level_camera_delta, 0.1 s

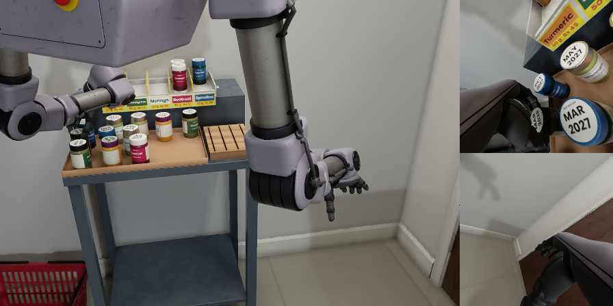R 284 624 924, 27 96 5, 55 -20 81, 96, tips 15 -12 123, 26 105 124, 5 106 125, -16 106 122, -40 102 103. L -460 495 1128, -30 91 -30, 70 -1 -71, 44, tips 15 -17 124, 23 -76 125, 5 -75 125, -11 -40 65, -27 -38 59. Base. Camera 1365, -1 45 89, 100 2 0

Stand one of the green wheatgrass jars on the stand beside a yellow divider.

L500487500500500500483t503463488i499519496m500517495r500500498l500500498 B500500500
